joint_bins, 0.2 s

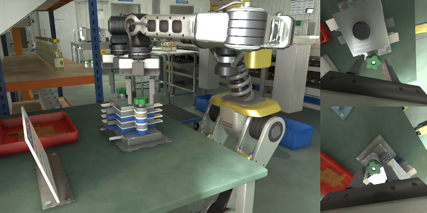R joints 96 26 -93 96 -85 89 -167, 441 -71 135, 0 0 -100, -84 54 0, 52. L joints 92 28 -88 97 92 -92 125, 447 86 135, 0 0 -100, -84 55 0, 52. Torso joints 385. Base. Camera 779 773 328, -48 -83 -27, -86 50 -1

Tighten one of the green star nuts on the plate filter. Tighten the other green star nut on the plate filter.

128 128 128 128 128 128 156 73 127 128 129 128 127 127 101 79 128 128 128 128
